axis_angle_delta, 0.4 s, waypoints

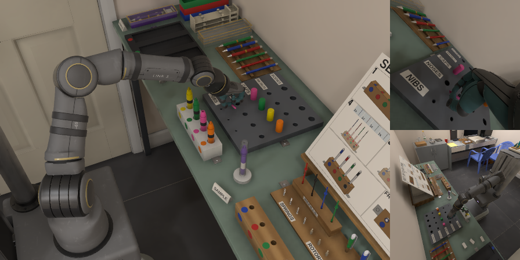R 564 187 18, 1 5 -100, 100 5 2, 0, tips 15 32 91, 16 44 91, 5 37 54. Base. Camera 147 -628 872, 24 65 -72, 92 -38 -4

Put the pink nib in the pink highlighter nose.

position: -1.1 -0.6 6.9; rotation: 0.56 -0.65 -0.52 27.4; thumb: 0.1 0.4 -0.2; index: 0.1 -0.4 -0.2; middle: 0.0 0.0 0.0
base: 0.0 0.0 0.0
